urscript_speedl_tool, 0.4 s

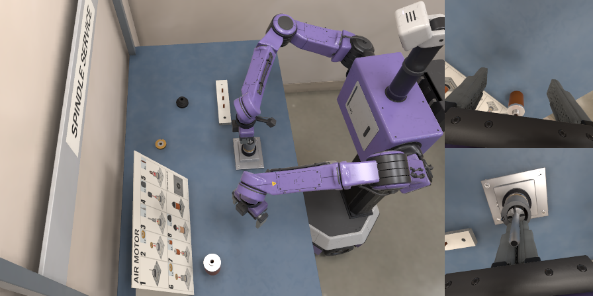R 81 1232 697, 0 100 0, 7 0 -100, 7. L 83 1160 393, -1 100 0, 67 0 -75, 94. Base. Camera 1354, 0 88 47, 100 0 0

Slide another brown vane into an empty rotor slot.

speedl(in_tool([0.000, -0.001, 0.000, 0.00, 0.00, 0.01]), a=5) # right
rq_move(212) # right
speedl(in_tool([0.000, 0.000, 0.000, 0.00, 0.00, 0.00]), a=5) # left
rq_move(0) # left
set_base([0.000, 0.000, 0.000])
